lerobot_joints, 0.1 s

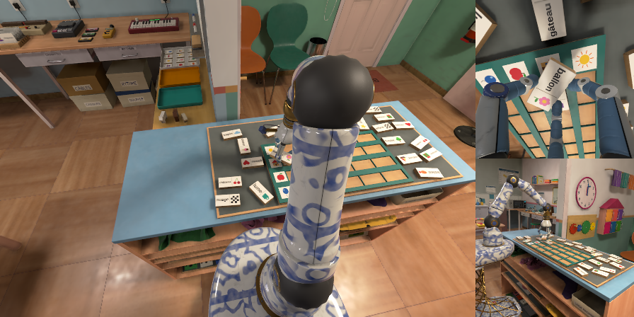R joints 3 22 -16 110 8 50 20, 467 -119 73, 0 1 -100, 73 -68 0, 45, tips 0 -36 147, 22 17 145, -22 17 145. Torso joints 496. Base. Camera 14 137 663, 61 -11 -79, -18 -98 0
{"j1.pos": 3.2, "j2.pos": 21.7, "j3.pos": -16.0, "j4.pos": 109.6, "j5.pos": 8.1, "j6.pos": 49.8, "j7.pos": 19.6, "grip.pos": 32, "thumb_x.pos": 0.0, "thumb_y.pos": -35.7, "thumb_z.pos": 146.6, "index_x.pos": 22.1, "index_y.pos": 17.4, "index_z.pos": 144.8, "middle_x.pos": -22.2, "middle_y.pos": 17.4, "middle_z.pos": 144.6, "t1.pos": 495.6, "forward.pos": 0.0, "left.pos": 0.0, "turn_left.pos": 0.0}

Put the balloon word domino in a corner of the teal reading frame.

{"j1.pos": 9.3, "j2.pos": 15.4, "j3.pos": -13.9, "j4.pos": 119.3, "j5.pos": 5.1, "j6.pos": 46.6, "j7.pos": -2.3, "grip.pos": 22, "thumb_x.pos": 0.0, "thumb_y.pos": -21.9, "thumb_z.pos": 142.5, "index_x.pos": 16.7, "index_y.pos": 9.4, "index_z.pos": 141.7, "middle_x.pos": -15.8, "middle_y.pos": 8.5, "middle_z.pos": 141.3, "t1.pos": 495.6, "forward.pos": -0.2, "left.pos": -0.2, "turn_left.pos": 0.0}
